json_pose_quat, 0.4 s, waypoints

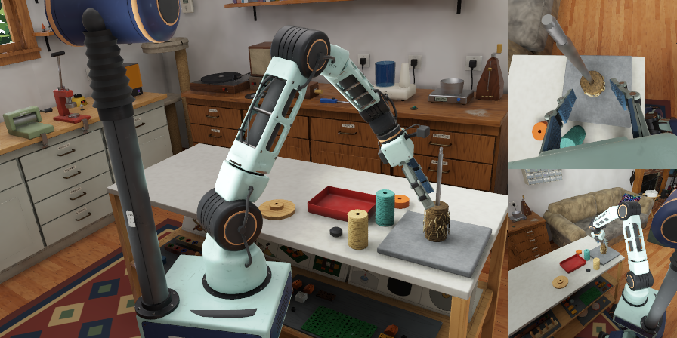R 431 -408 152, -3 -50 -87, -100 6 0, 78. Base. Camera -746 -307 726, 88 28 -38, 26 -96 -9
{"arm": {"position": [0.431, -0.408, 0.152], "rotation": [0.190, 0.664, -0.701, 0.177], "gripper": 0.078}, "base": [0.000, 0.000, 0.000]}

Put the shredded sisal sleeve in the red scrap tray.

{"arm": {"position": [0.429, -0.431, 0.112], "rotation": [0.189, 0.663, -0.702, 0.180], "gripper": 0.063}}
